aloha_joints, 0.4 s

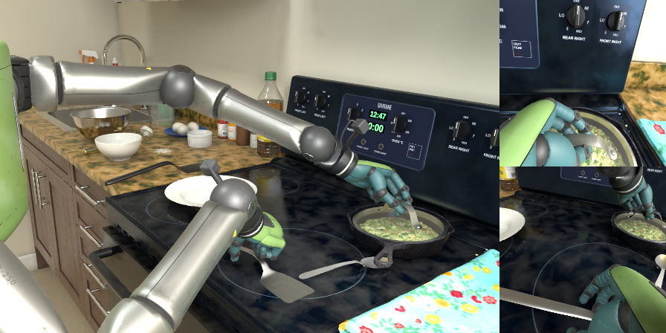R joints 38 17 -48 100 47 -67 36, 503 80 23, -24 44 -87, 88 48 0, 22, tips 15 21 125, 15 72 125, 6 44 74, -10 40 66, -22 39 59. L joints 86 21 -109 54 51 -29 118, 831 131 75, 41 -55 -73, -80 -59 -1, 0, tips 15 -45 123, 25 -57 124, 5 -46 123, -10 -42 56, -22 -42 51. Camera 398 -792 468, 12 95 -30, 99 -13 0
[1.510, 0.370, -1.903, 0.944, 0.887, -0.502, 2.058, 0.00, 0.015, -0.045, 0.123, 0.025, -0.057, 0.124, 0.005, -0.046, 0.123, -0.010, -0.042, 0.056, -0.022, -0.042, 0.051, 0.663, 0.289, -0.834, 1.749, 0.824, -1.161, 0.624, 0.23, 0.015, 0.021, 0.125, 0.015, 0.072, 0.125, 0.006, 0.044, 0.074, -0.010, 0.040, 0.066, -0.022, 0.039, 0.059]

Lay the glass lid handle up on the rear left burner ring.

[1.518, 0.381, -1.901, 0.964, 0.875, -0.509, 2.068, 0.00, 0.021, -0.079, 0.101, 0.021, -0.041, 0.117, 0.004, -0.032, 0.114, -0.010, -0.042, 0.056, -0.022, -0.042, 0.051, 0.687, 0.287, -0.824, 1.771, 0.834, -1.197, 0.645, 0.22, 0.015, 0.021, 0.125, 0.015, 0.072, 0.125, 0.006, 0.044, 0.074, -0.010, 0.040, 0.065, -0.021, 0.039, 0.059]
